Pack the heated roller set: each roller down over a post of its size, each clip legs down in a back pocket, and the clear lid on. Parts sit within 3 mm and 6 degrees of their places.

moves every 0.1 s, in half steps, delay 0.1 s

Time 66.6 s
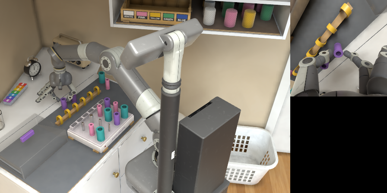C539 R391780594494600499401494489030t500471675i530622659m500526677r470623658e470682532

R502500497m500496500r500503497
R505484496t500501499i500504496m500497499r500504496
R506466492t500505498i500500499m500491497r500501499
R516444475t500509497i500495504m500485495r500497502
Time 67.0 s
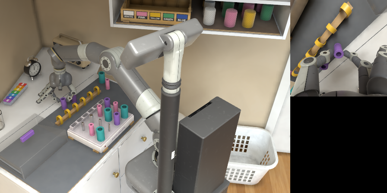C539 R391778594494600499401494489027t500473676i530621660m500524678r470620661e471681531

R530432453i500494505m500485495r500494505
R547428427t500510497i500494504r500494504
R557434410500498500500i500496503m500486495r500496503
R564444401i500496503r500497502
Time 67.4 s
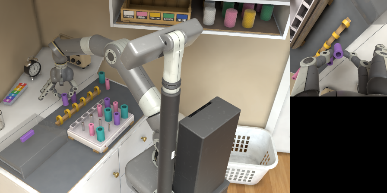C539 R398764582493600500401493489024t500474675i530612668m500522677r470611668e482662520

R568454396i500494504r500495503
R567462393i500497502r500497502
R567470393r500497502
R565480396i500499500r500496502
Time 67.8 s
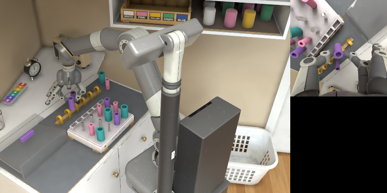C539 R412754559493600500401493489024t500474675i530607671m500522677r470607671e497645502

R561490405r500498501
R545506426i500498501r500498501
R530518450i500495503r500497501
R515516476
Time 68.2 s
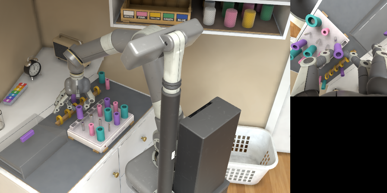C539 R423753543493600500401493489024t500474675i530606671m500522677r470604672e505640492

R506506492r500497502
Rr500495502
hold
Rr500498501
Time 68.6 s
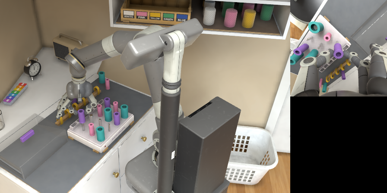C539 R425755540494600500401494489024t500474675i530601674m500522677r470600674e505639490

R504508498r500498501
R504518495
R502532497
R501544498
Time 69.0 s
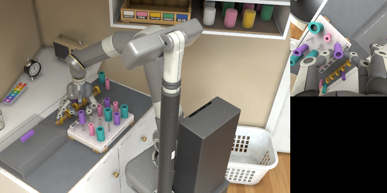C539 R425757539494600499401494489024t500474675i530601674m500522677r470596676e504640492

R501548498
R502546497t500508498m500489497
R502534497t500503499m500496499
R502520497t500499500m500501500
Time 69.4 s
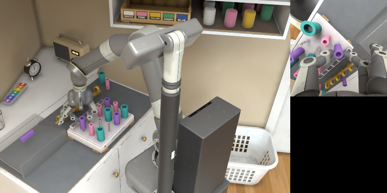C539 R425766539494600499401494489024t500474675i530601674m500522677r470595676e501641495

R502510497t500498500m500502500
Rt500496500m500503500
Rt500496500
R501498498i500502499m500503500r500502499
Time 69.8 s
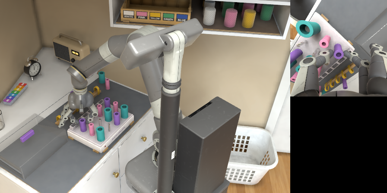C539 R425769539494600499401494489030t500471675i530601674m500526678r470595676e500642496

R503482500i500512492m500503500r500515492
R500464503i500517488r500522487
R492456527500502500500i500517488r500521486
R484462555500504500500t500498500i500512491m500503500r500513490
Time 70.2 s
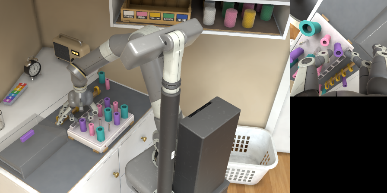C539 R425764540494600500401494489036t500469675i530614666m500529678r470612667e502641495

R474478585500510500500i500507494r500509493
R466494602500514500500i500503497r500506495
R464506608500518500500i500502498
R465514611500520500500i500505496
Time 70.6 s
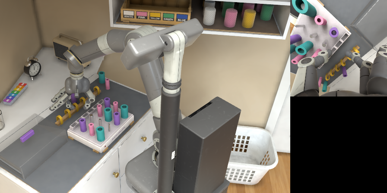C539 R418760560494600500400494497040t500468675i530621661m500531678r470624658e494648507

R466518609502520501500
R464522608502520501500i500503497
R465524606502520501500
R467528605503518502500
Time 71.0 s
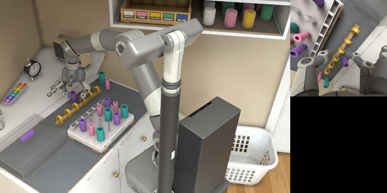C539 R411763582495600500401495511040t500467675i530625657m500531678r470624657e486658518

R469534594503514502500
R473536582502512501500
R481536558
R489532534
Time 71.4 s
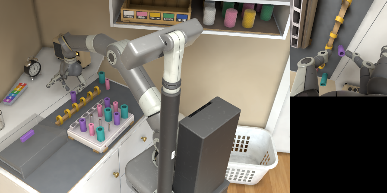C539 R403771605495600500403495524040t500467675i530625657m500531678r470624657e475680534

R498518513503500502500
R502506501
hold
hold
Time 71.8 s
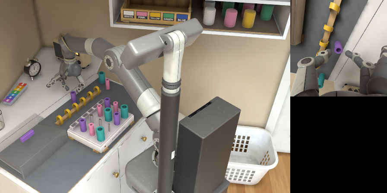C539 R402774609494600501403494524040t500467675i530625657m500531678r470624657e474682535

R500508497
R500518497t500503500m500496500
R501526496t500506500m500493500
R501528496t500503500i500498501m500495499r500499501
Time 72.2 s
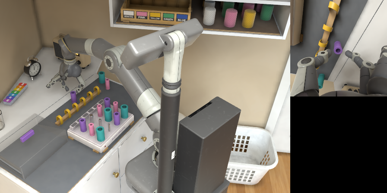C539 R401776609494600501403494524037t500469675i530625657m500529678r470624657e474683536

R502524497t500502500i500501500m500498500r500500499
R502516497t500504500m500496500
R504508495i500501499r500501499
R504500495t500504500m500496500
